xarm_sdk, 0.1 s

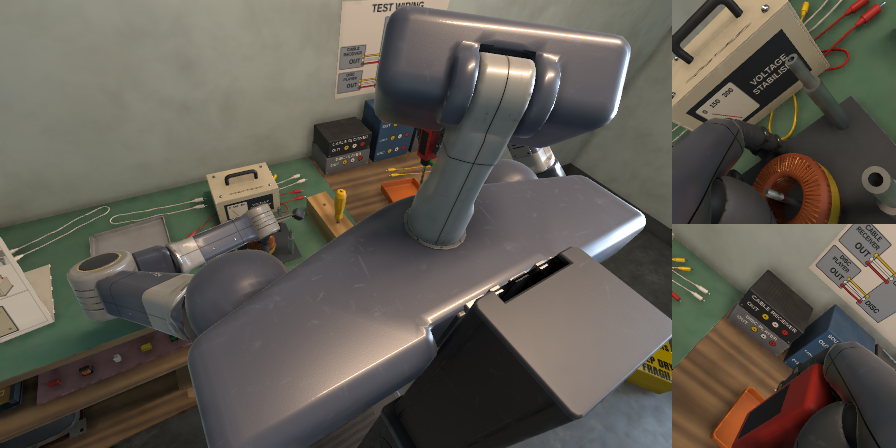R 396 -374 320, 0 0 -100, 100 0 0, 36, tips 16 13 124, 21 64 126, 4 64 127, -13 54 121, -28 56 109. L 493 76 32, 0 0 -100, -100 5 0, 92, tips 15 7 124, 24 -100 126, 6 -100 125, -10 -42 64, -21 -39 59. Base. Camera -118 230 789, 57 -38 -73, -48 -87 8
right.set_servo_cartesian([396.2, -374.0, 320.5, -179.7, 0.0, 90.1])
right.set_gripper_position(317)
right.move_thumb(15.8, 13.1, 124.2)
right.move_index(21.4, 64.1, 126.5)
right.move_middle(3.6, 63.7, 126.5)
right.move_ring(-12.9, 54.5, 121.2)
right.move_little(-27.7, 56.4, 109.3)
left.set_servo_cartesian([493.0, 75.6, 32.1, 179.8, -0.1, -93.0])
left.set_gripper_position(812)
left.move_thumb(14.6, 6.5, 124.4)
left.move_index(23.6, -100.4, 125.7)
left.move_middle(5.9, -99.9, 125.5)
left.move_ring(-9.8, -41.7, 64.2)
left.move_little(-21.4, -39.0, 58.7)
base.move(0.0, 0.0, 0.0)

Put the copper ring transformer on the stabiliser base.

right.set_servo_cartesian([396.0, -373.9, 321.7, -179.7, 0.0, 90.1])
right.set_gripper_position(184)
right.move_thumb(18.2, 49.1, 115.3)
right.move_index(19.7, 41.1, 117.6)
right.move_middle(4.4, 50.8, 121.4)
right.move_ring(-12.8, 54.3, 121.1)
left.set_servo_cartesian([493.2, 75.4, 48.0, 179.8, -0.1, -93.0])
left.set_gripper_position(814)
left.move_thumb(14.4, 7.2, 124.6)
left.move_index(23.5, -100.4, 125.7)
left.move_middle(5.9, -100.5, 125.5)
left.move_ring(-9.8, -40.8, 64.4)
left.move_little(-21.3, -39.1, 59.4)
base.move(0.0, 0.1, 0.0)
